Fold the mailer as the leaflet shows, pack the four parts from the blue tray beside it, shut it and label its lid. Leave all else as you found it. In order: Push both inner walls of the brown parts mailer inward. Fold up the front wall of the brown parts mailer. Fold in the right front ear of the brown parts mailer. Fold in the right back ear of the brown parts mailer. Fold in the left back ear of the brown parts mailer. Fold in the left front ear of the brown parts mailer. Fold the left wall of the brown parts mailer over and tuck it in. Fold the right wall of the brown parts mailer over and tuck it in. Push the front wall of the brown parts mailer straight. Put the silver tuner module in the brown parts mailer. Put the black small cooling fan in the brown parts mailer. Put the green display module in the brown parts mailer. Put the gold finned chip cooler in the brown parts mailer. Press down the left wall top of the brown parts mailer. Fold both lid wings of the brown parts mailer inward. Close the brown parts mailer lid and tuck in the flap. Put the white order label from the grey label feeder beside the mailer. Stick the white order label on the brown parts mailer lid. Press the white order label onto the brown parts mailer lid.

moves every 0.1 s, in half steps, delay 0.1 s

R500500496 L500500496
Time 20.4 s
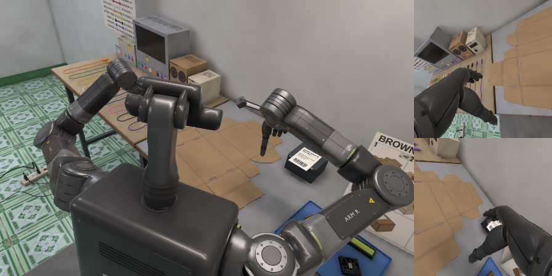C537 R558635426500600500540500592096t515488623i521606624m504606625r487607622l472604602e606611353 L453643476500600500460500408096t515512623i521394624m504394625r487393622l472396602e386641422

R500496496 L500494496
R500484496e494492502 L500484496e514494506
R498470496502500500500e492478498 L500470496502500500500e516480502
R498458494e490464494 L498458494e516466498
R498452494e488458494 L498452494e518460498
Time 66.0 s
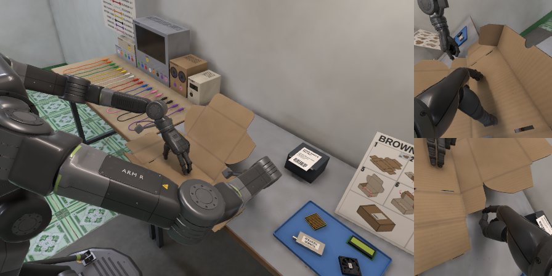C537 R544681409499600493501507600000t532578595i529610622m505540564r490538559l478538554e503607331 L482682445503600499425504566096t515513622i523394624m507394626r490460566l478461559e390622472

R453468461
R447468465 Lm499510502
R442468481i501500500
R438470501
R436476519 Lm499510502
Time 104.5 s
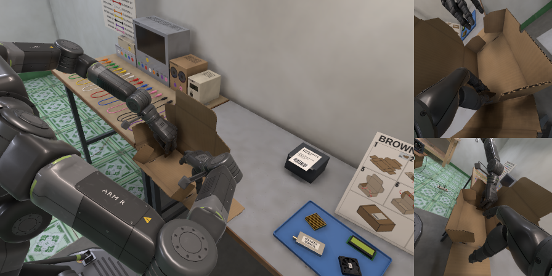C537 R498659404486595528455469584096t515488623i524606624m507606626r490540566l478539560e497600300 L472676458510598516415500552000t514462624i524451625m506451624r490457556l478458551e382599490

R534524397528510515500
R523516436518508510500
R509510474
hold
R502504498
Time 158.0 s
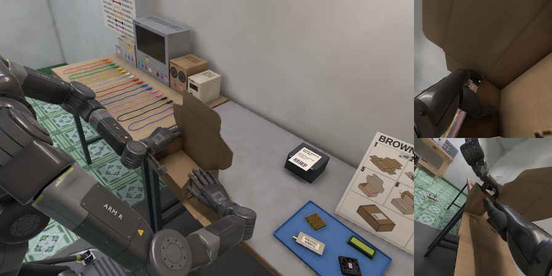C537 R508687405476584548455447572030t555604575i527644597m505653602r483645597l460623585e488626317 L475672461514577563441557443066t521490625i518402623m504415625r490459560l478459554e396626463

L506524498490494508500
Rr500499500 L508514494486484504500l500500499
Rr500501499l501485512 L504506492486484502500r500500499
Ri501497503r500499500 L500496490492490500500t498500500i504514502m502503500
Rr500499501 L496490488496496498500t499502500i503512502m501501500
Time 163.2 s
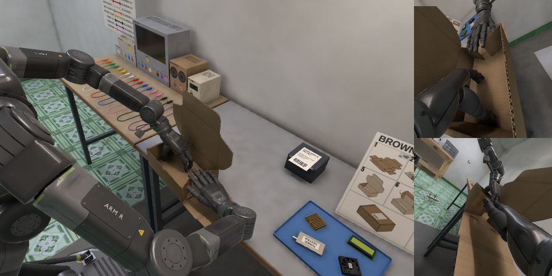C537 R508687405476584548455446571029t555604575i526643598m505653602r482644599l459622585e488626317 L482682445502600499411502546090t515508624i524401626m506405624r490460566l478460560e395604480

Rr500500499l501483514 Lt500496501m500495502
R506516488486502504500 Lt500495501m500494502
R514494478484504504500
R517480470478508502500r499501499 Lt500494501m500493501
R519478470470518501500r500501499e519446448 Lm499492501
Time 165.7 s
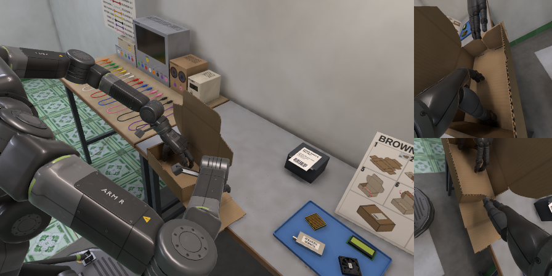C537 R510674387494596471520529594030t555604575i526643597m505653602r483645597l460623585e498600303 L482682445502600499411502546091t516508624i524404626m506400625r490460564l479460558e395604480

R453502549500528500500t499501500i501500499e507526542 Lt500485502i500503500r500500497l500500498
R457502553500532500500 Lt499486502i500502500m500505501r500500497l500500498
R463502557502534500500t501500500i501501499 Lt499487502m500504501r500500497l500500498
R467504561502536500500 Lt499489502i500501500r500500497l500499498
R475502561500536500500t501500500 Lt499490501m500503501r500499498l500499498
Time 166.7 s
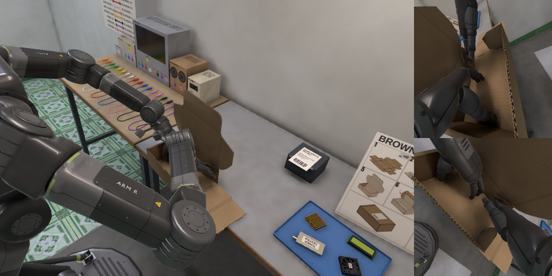C537 R494673409483596476557529577030t557603574i527644596m505653603r483645597l460623585e499612321 L482682445502600499411502546091t516508624i524404626m506401624r490458558l479459553e395604480

R539462433500460500500t499500500 Lm500501501r500500503
R547448435500462502500t499501500m500501498 Lr500500503l501500502
R549448441504476498500m500500499 Lt499495501l501500502
R547458447510498494500m500499500 Lr500501502
R539476457512516490500
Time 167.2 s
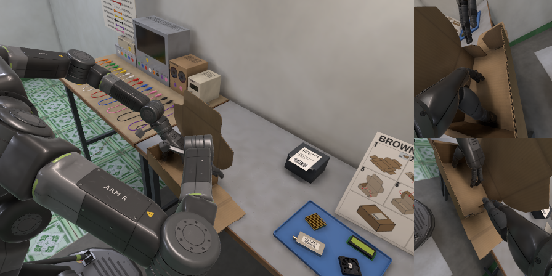C537 R504662393492596474530528591030t556604575i527644597m505654601r483645597l460623585e499598304 L482682445502600499411502546091t516508623i524403626m506401624r490459563l479460557e395604480

R531486467514528488500m500500501
R525492475516532488500 Lt499496501l500500501
R524494478516534490500
R524496478516534490500 Lr500500501
R524496478514534488500
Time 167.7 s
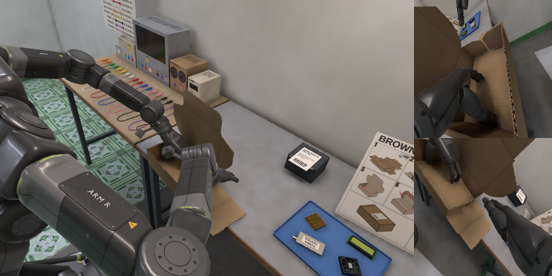C537 R512657385498599487552512584030t556604575i527644597m505654602r483645597l460623585e495591292 L482682445502600499411502546091t516508624i524403626m506401624r490460564l479460558e395604480

R523496476514534488500
R524496478516532488500
R524496478516532490500
R524496478516534490500
R523498476514534488500
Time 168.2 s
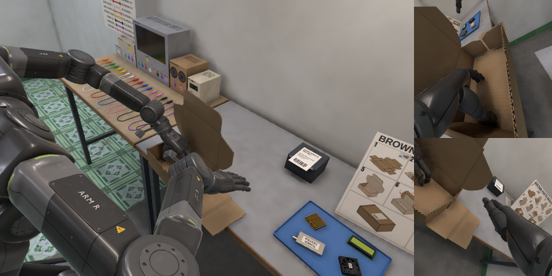C537 R517655380506600500575495566030t556604575i527644597m505654602r483645597l460623585e491586286 L482682445502600499411502546091t516508624i524403626m506401624r490460565l479460558e395604480

R524502478516532484500
R524506478516528480500
R524512478514524476500
R525518475513522472500
R526522477513520470500
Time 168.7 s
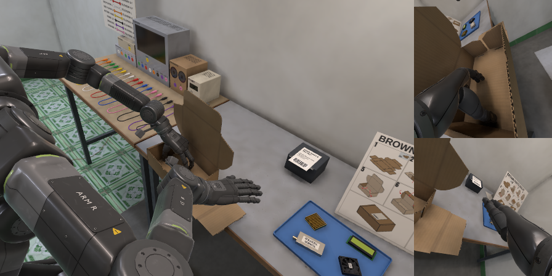C537 R524655374526596511587472540030t556604575i527644597m505654602r483645597l460623585e489586284 L482682445502600499411502546091t516508624i524403626m506401624r490460565l479460558e395604480

R526522477511518470500
R526522479511518468500e504540516
R522518484509514474500e504536518
Re502522510
hold
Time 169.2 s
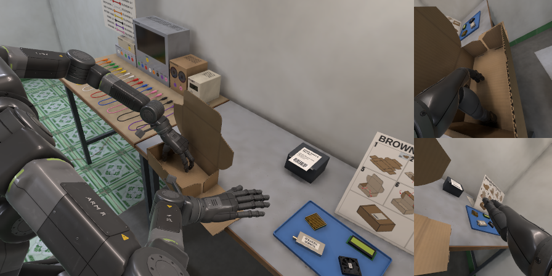C537 R530659369550585515582448524030t556604575i527644597m505654602r483645597l460623585e489593286 L482682445502600499411502546091t516508624i524403626m506401624r490460565l479460558e395604480

hold
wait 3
R504504502
hold
hold
R504502500
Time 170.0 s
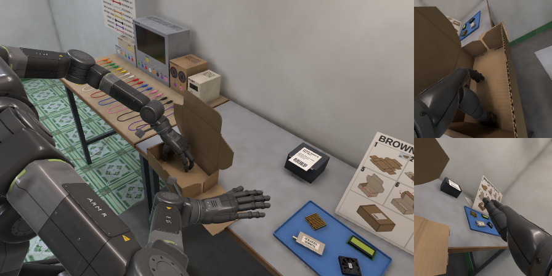C537 R530659369551585514582447523030t556604575i527644597m505654602r483645597l460623585e489593286 L482682445502600499411502546091t516508624i524403626m506401624r490460565l479460558e395604480

hold
Rt501500500
Rt510494503i499495506m500497503r500498502
Rt522472517i498484515m500487511r500479517l501492507
Rt516442536i498476521m501470520r504427519l506459519
Rt485418545i498469520m502464518r507402484l515425502
Rt440410532m501468511r506423454l517429469
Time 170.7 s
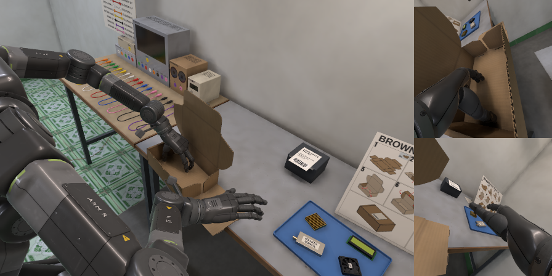C537 R530659369551585514582447523049t577565600i525625614m505632618r485594620l465597602e489593286 L482682445502600499411502546091t516508624i524403626m506401624r490460565l479460558e395604480

Rt444440515i499486507m501481504r504468455l505459459
Rt467468500m500492501r501495479l506490471
Rt492488497r500499493l504500493
R500508498502500498500t494502500i500496501m500497500r500501495l502500496
R484528496506494486500t495510501i500490501m500491500
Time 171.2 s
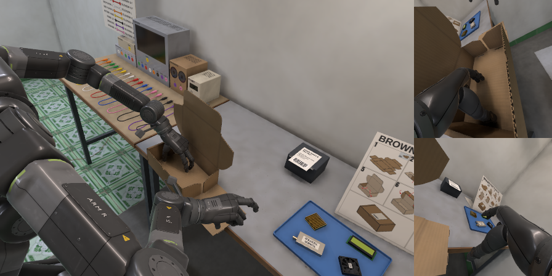C537 R530659369551585515581447523096t519489624i524604625m506606625r490540568l478538562e489594286 L482682445502600499411502546091t516508624i524403626m506401624r490460565l479460558e395604480

R466550493510488476500t496511501i500486501m500487501
R452562491511484470500t499504500m500487500
R452562491513484468500t500503500i500497500m500495500
R452564493513484466500t500503500i500499500m500497500
R456562495513484468500
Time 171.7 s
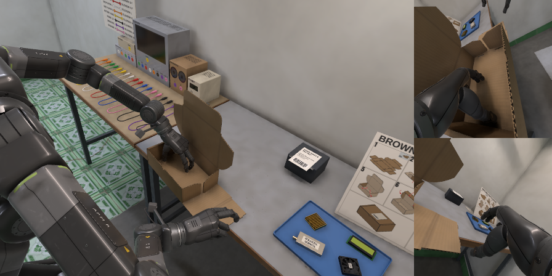C537 R521671368567569528564428526077t515500625i524591626m506592625r490541566l479539559e486604287 L482682445502600499411502546091t516508624i524403626m506401624r490460565l479460558e395604480

R470556507513486472500m500497500
R488546518512490476500t500511500i500494500m500493499r500500498l500501498
R509532530508494484500t499500500i500501500m500499500r500499500l500501500
R525518537504498490500t500508500i500496500m500497500r500500499l500500499
R535510541502500494500t500495499i500503499m500504500r500500501l500500501
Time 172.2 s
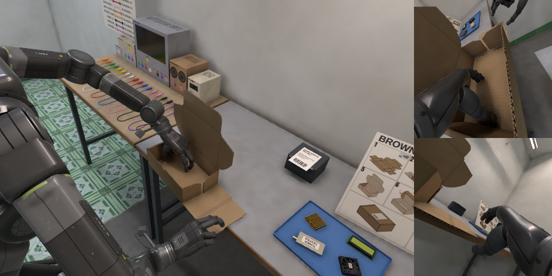C537 R516681372576550541545414523067t515506625i524589626m506588625r490540565l479540559e480621294 L482682445502600499411502546091t516508624i524403626m506401624r490460565l479460558e395604480

R535506539502500496500m500503500
R527480529500498498500i500503500e516494514
R514454518498496502500t500498500
R506436512496494506500
R500430512494494510500
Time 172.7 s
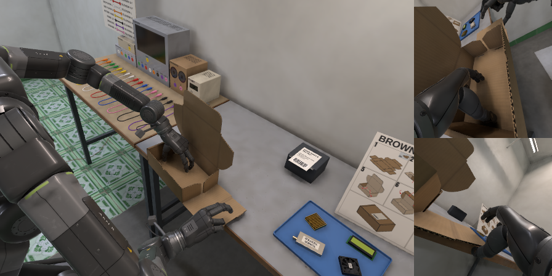C537 R522675379577549542543413524074t515502624i524591625m506591625r490540566l478539559e483621297 L482682445502600499411502546091t516508624i524403626m506401624r490460565l479460558e395604480

R496428518494492512500
R492432524492492514500t500502501
R489436532490490516500t500503501
R487438538490490516500
R481446544490490516500
